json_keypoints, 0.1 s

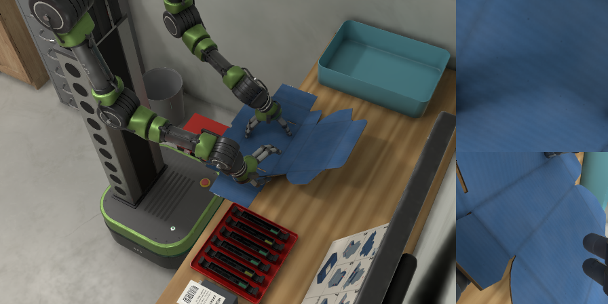R 570 -36 95, 38 78 -51, -1 55 84, 85, tips 0 -52 145, 12 51 146, -12 51 146. L 471 132 17, 0 0 -100, 89 46 0, 126, tips 0 75 146, 12 -73 147, -12 -74 147. Base. Camera 1010 -932 1522, -33 49 -80, 86 50 -5
{"right": {"points": [524.3, -129.2, 155.8, 570.1, -65.2, 51.0, 569.1, -7.2, 139.1], "thumb": [0.0, -52.0, 145.4], "index": [11.5, 50.5, 146.4], "middle": [-11.5, 50.5, 146.4]}, "left": {"points": [471.5, 131.7, 136.9, 536.1, 165.3, 16.7, 406.3, 98.1, 17.0], "thumb": [0.0, 75.2, 146.1], "index": [11.5, -73.5, 146.8], "middle": [-11.5, -73.7, 147.2]}, "base": [0.0, 0.0, 0.000]}

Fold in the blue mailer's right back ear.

{"right": {"points": [502.0, -101.2, 163.7, 547.1, -28.4, 64.7, 543.2, 22.9, 156.1], "thumb": [0.0, -51.6, 145.4], "index": [11.5, 50.9, 146.4], "middle": [-11.5, 50.9, 146.4]}, "left": {"points": [470.8, 132.2, 132.1, 531.3, 163.8, 11.9, 409.6, 100.5, 12.3], "thumb": [0.0, 74.0, 145.6], "index": [11.5, -71.5, 147.2], "middle": [-11.5, -69.1, 148.6]}, "base": [0.0, 0.1, 0.000]}
